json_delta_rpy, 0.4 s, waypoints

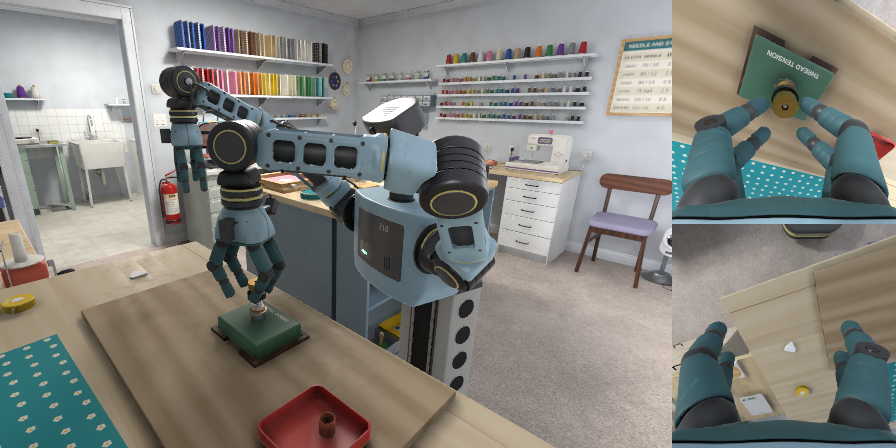R 522 -205 209, 0 0 -100, 0 100 0, 112, tips 19 -66 131, 19 66 131, -19 66 131, -19 -66 131. L 497 196 110, 0 0 -100, -65 76 0, 30, tips 19 23 131, 19 -23 131, -19 -23 131, -19 22 131. Base. Camera 618 721 384, -44 -84 -31, -89 46 1

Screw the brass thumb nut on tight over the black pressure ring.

{"right": {"position": {"x": -0.1, "y": 0.0, "z": 0.1}, "rotation": {"roll": 0.0, "pitch": -0.1, "yaw": 0.0}}, "left": {"position": {"x": -0.3, "y": 0.0, "z": 0.1}, "rotation": {"roll": 0.0, "pitch": 0.0, "yaw": -0.1}, "grip": 0.07, "thumb": {"thumb_x": 0.0, "thumb_y": -7.4, "thumb_z": -0.7}, "index": {"index_x": 0.0, "index_y": 6.1, "index_z": -1.0}, "middle": {"middle_x": 0.0, "middle_y": 6.3, "middle_z": -1.0}, "ring": {"ring_x": 0.0, "ring_y": -7.2, "ring_z": -1.0}}}
